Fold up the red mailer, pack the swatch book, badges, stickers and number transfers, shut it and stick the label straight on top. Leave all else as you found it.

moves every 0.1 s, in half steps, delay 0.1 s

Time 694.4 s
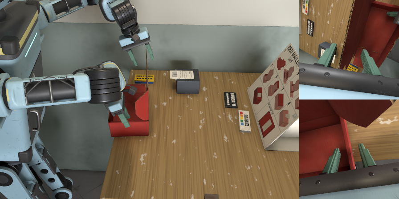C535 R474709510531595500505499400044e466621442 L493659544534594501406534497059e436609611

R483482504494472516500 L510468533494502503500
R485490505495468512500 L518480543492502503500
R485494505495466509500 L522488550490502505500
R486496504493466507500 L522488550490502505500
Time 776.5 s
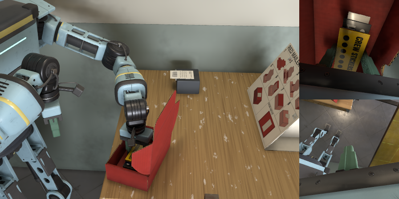C535 R430658433501600499536499407000e392628371 L485723475500600500407500537054e464655548

hold
hold
hold
L500476500
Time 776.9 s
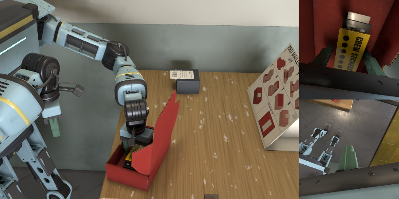C535 R430658433501600499536499407000e392628371 L485723475500600500407500537071e464655548

L500436500
L503410506500498500500e518454516
L504406514496496502500e517452526
L507420531492490503500
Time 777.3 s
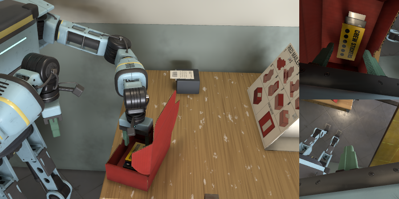C535 R430658433501600499536499407000e392628371 L486709476500600499407500536071e466649550

L515440554485482505500
L520458570478478507500
L522464574476478508500
L522466574476478508500
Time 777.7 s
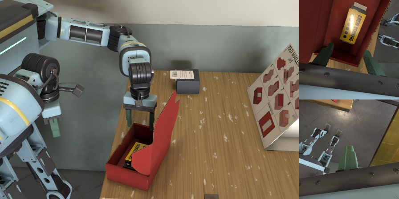C535 R431658433501600499536499407000e391628371 L489696488497599485403501523071e467645567

L522466574478476507500
L522466574478476507500
L524466575476478508500
L524468575476478508500
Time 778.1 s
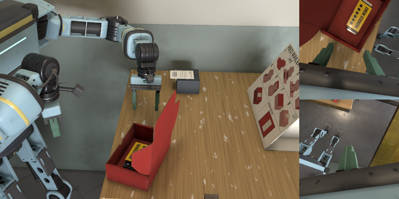C535 R430658433501600499536499407000e391628371 L494688504497595468400498505071e461644588

L524466575478476507500e459480578
L518472557482482505500
L508486526
L502500504499498501500
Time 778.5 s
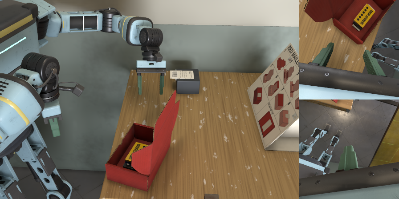C535 R430658433501600499536499407000e391628371 L499682519498588453401494491071e453640604

hold
hold
hold
R540500507508488494540e501480499 L517498496494508500472
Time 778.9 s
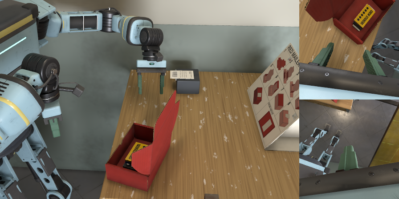C535 R431658433501600499536499407000e391628371 L499682518498588453401493491071e452640605

R580500510516476488540e504466501 L532494491487514502500
R594500510518472486540e512482508 L538494488485516502500
R594498512518470484535e519504515 L538492488485516502500
R594500512518470484500e524514519 L536492490485516502500
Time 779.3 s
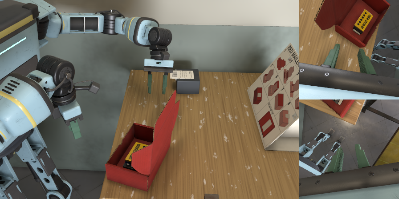C535 R447658435508599511552505415036e393624372 L505680517492584446400492502043e455642601

R591498513519470485500 L536492490486516501500
R591498513519470485500 L538492491487516502500
R594500512519470485500 L538492491487516502500
R594498515518472484500 L538492491485516502500
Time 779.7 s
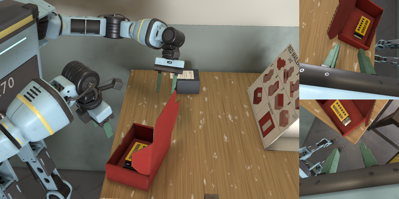C535 R467658437514595527571509430050e399627377 L514679514483577439402491515043e459644593

R593496517519472482500 L538492491485516502500
R593492517520472483500 L538492491486514501500
R590490517519472485500 L535492491486514501500
R579490517515474487500 L531494493487514502500
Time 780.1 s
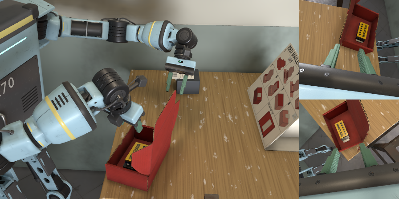C535 R487657441517588544585510448050e408630387 L522677513475570433404492528043e464643581

R569490516512480487500 L528494493490512502500
R560490514511482488500 L524494495492510500500
R536494508507488493500
R513498504
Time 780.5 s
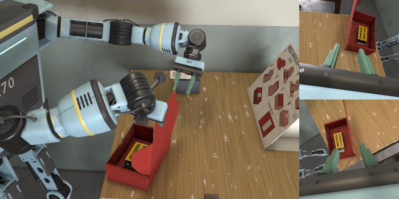C535 R501655444516582555593506463050e417627402 L527675511468564430407494537043e469638564

hold
hold
hold
Re498492496
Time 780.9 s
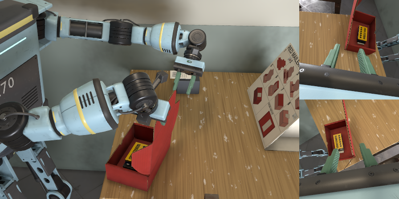C535 R502654444517582555593506463050e418627404 L527676511468564430407494537043e469638563

Re495482493
Re495478493 L500498500
Re497478494
Re497478494
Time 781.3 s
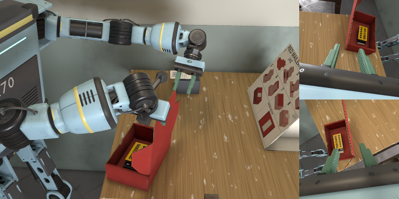C535 R502654444517582555593506463050e417624403 L527675511468564430407494537043e469637563

Re497478494
Re497478494
hold
hold
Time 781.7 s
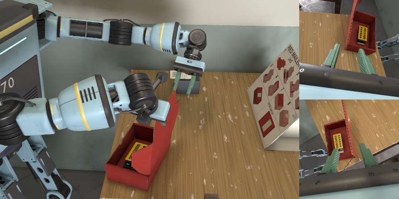C535 R502655444517582555593506463050e417619402 L527676511468564430407494537043e469637563

hold
R505524518501500501486 L492520476500500500494
R510550536 L484542453
R515562543 L480552444
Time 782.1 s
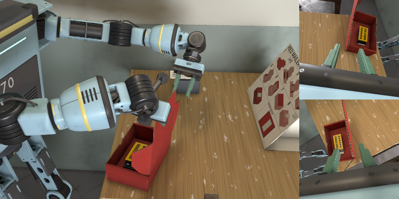C535 R502658447516582555593506463039e417619403 L526679508468564430407494537037e469639563

R515552538 L483542450
R507532525 L489526468
hold
hold
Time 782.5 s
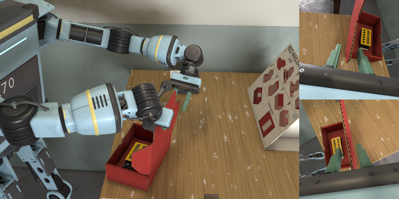C535 R505667453516582555593506463036e420625408 L523686499468564430407494537037e467646561

R500500500500500500464 L499502501500502500462
L500502500
hold
hold
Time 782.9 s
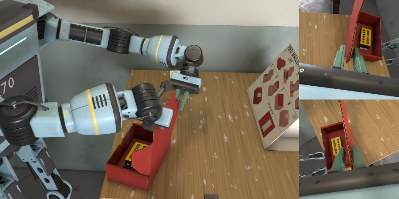C535 R505667453516582555593506463012e420625408 L523686499468564430407494537012e467645561

R499500499
hold
hold
hold
R499500501499498499500
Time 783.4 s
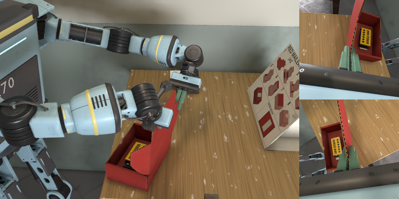C535 R505667453517582555592506462002e420625408 L523686499467564431408494538002e467645561

R497500500494498486500e486494468
R493502502489498474500
R490502502487498469500
R492502500486498468500
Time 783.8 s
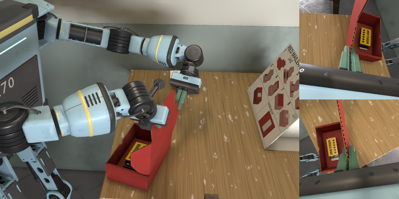C535 R504667454528582550592491462002e417625401 L523686499468564431408494538002e467645560

R493504502486498465500 L500500500500498503500
R493504502486498465500e475488462
R493504502486498468500
R494506500486498468500
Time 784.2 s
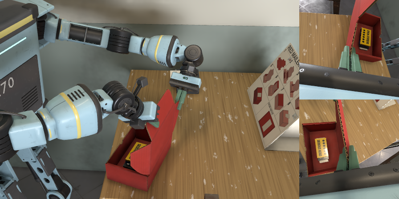C535 R502667454549577542586465464002e411623391 L523686499468564430407495537002e467645561

R494506500486496465500
R494506500486496465500
R494506500486498468500
R494508500486498468500e488516486
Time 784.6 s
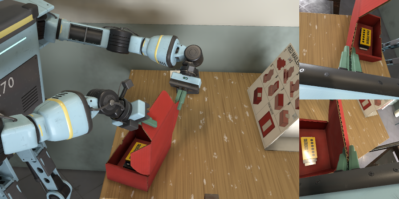C535 R501668455567566534574440469002e407622386 L523686499468564430407495537002e467645561

R496508502486498468500
R496508502486496468500
R496508502486496468500
R496508502487498467500
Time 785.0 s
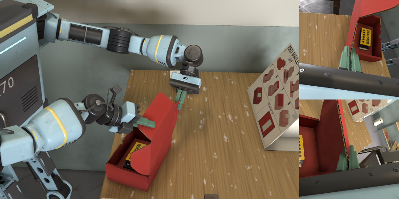C535 R500669455582550528557421477002e404628383 L523686499468564430407495537002e467645561

R497508503487498467500
R497508503486498468500
R499506501486498468500
R499506501486498468500
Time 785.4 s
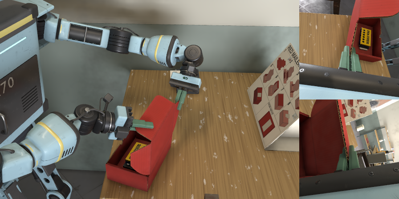C535 R499671455592531524535408485002e401642383 L523686499468564430407495537002e467645561

R499506501486498465500
R499506501486498465500e482554508
R499506501486498465500
R499506501486498465500
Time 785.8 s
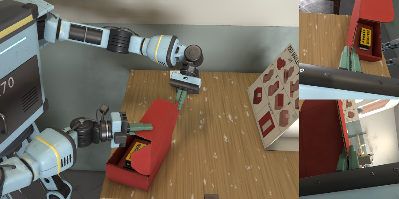C535 R499672455597509522511401495002e397655384 L523686499468564430407495537002e467645561

R499506501487498467500
R499504501486498468500
R501504501484498467500
R501506501486498465500
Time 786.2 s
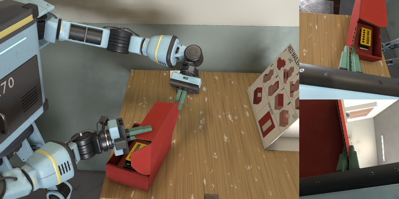C535 R499674455597488522486401505002e393667388 L523686499468564430407495537002e467645561

R500506500486500465500e498524523
R500504500486500465500
R501504501486500465500
R501506501486498468500
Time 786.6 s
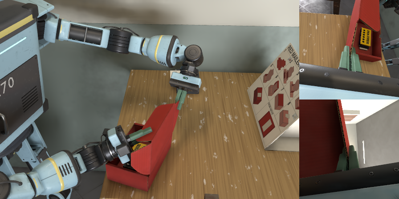C535 R500675455591466525462409515002e393673393 L523686499468564430407494537002e467645561

R500502503492498479500
R499500501497498494500
R499496501505500513500
R497494500511500526500
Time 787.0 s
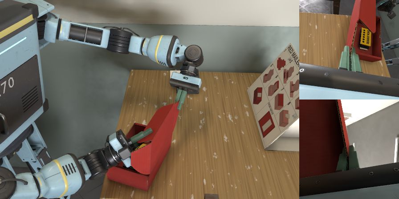C535 R500676455587459526453414519002e395673397 L523686499468564430407494537002e467645561

R497492500513498531500
R497492500513498531500
R497492500513498531500
R497494500514498532500
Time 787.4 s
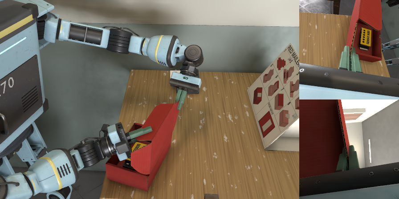C535 R500674455595479523476403510002e391673392 L523686499468564430407494537002e467645561

R500492500514498532500e512460475
R500492500513498531500
R500492500513498531500
R500496500513500533500
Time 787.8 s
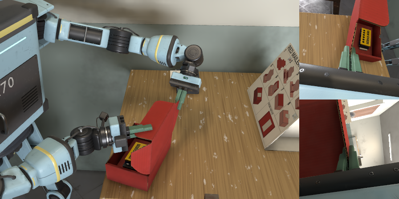C535 R499673455597501522501400500002e393666388 L523686499468564430407494537002e467645560

R500494500513500533500
R501494499513500533500
R501494499513500533500
R501496499513500533500
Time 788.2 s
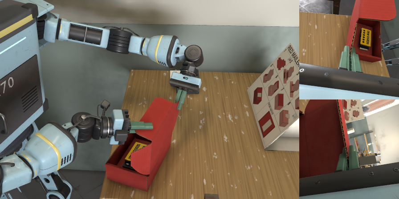C535 R500671455594524524527404489002e398653384 L523686499468564430407494537002e467645560

R501496499513500533500
R501496499511500529500e518438495
R500498500507500519500
hold
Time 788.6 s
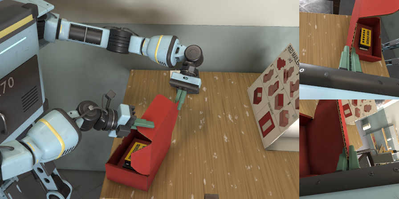C535 R500670455587542527547414481002e402640382 L523686499468564430407494537002e467645560

hold
hold
R499500499502500510532
R497496497505500518500
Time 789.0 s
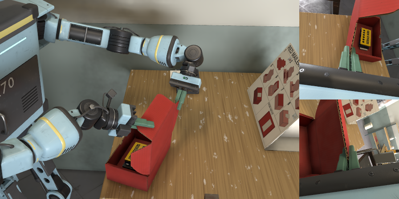C535 R500670455586543527549415480002e402638382 L523686499468564430407494537002e467645561

R499492499508500521500
R496488496508500521522
R468474482506498517500
R439460466506498514500
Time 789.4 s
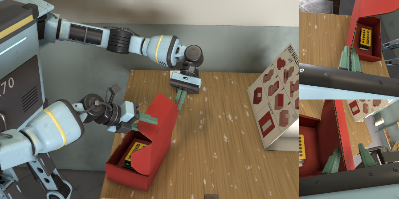C535 R498668454578554530561425475044e403631382 L523686499468564430407493537002e467645561

R431470451512498519500
R438488441517496526500
R444500436517496529500
R447504436518496530500
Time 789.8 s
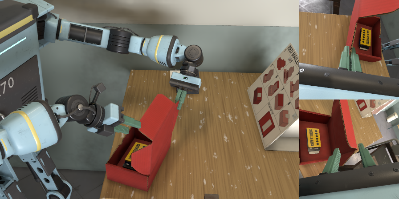C535 R484663443568563538573438470044e392623371 L523686499468564430407494537002e467645561

R449506437518494530500
R453506439520496529500
R462506452521504524500
R474510469521512522500e471504487
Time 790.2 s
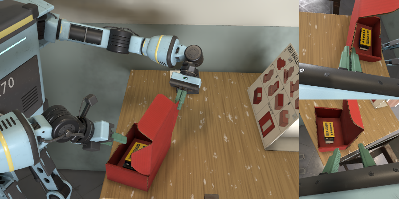C535 R474663429553569548584460464044e380622364 L523686499468564430407494537002e467645561

R489514485519520517500
R501514496516526512500
R506518505515530511500
R510514509513532509500
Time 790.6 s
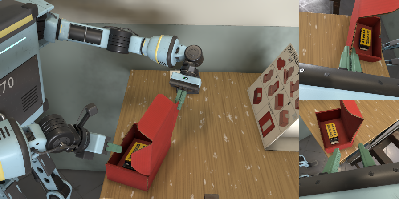C535 R472667427553569549581476446044e375623362 L523686499468564430407494537002e467645560

R512514511513530506500
R512514511513530506500
R510516509512532508500
R512514511513532506500
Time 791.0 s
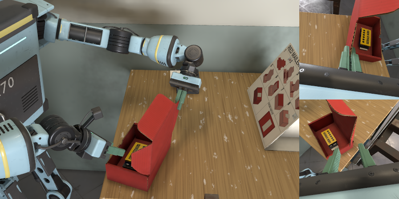C535 R474670429560567543567488426044e377623363 L523686499468564430407494537002e467645560

R512514511513532506500e517504508
R512514511515532508500e519506509
R512516511515532508500
R510514509513530506500
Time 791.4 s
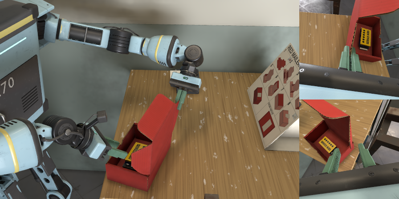C535 R477673431566567534547499412044e381624364 L523686499468564430407494537002e467645561

R506510505507518504500
hold
R500500500
hold
R501502501500502500496 L500500500500500500504
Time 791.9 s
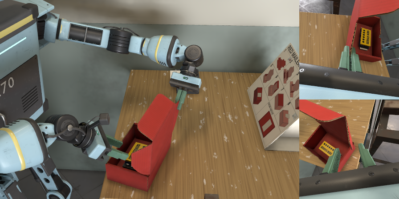C535 R478675433568567530537504407044e383627366 L523686499468564430407494537002e467645560

R508510510499514501500
R517518520497524500500
R529526524499522499500
R538536521499514499500
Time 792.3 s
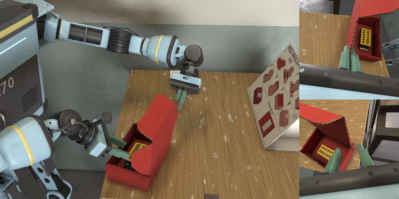C535 R481678436570568522526503404040e387630368 L523686499468564430407494537002e467645560

R543542515
R542540511500502500494
R527524506 L501500499
R509508502e507498507 L504500498
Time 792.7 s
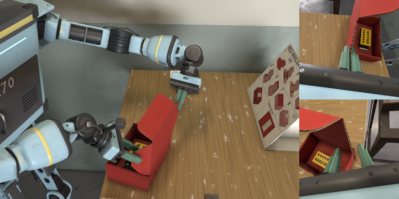C535 R490686439571568518522503402034e395636375 L523686499468564430407493537002e467645560

R499500499499500499494 L504500498500500497500
L504500498
R500502500500500500494
hold
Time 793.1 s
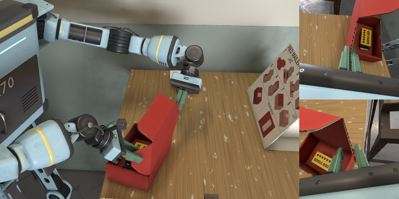C535 R490686439571568518522503402022e396635376 L524686499468564430407494537002e467644559

R500500500500500500494
hold
R500500500500500500494
hold
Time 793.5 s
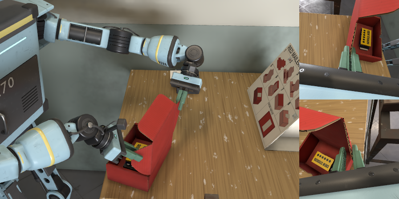C535 R490686439572568518522503402010e396636376 L524686499468564430407494537002e467644559

R500500500500500500497
hold
R499500501500500500497
R499500501500502500500 L500502500501494499500
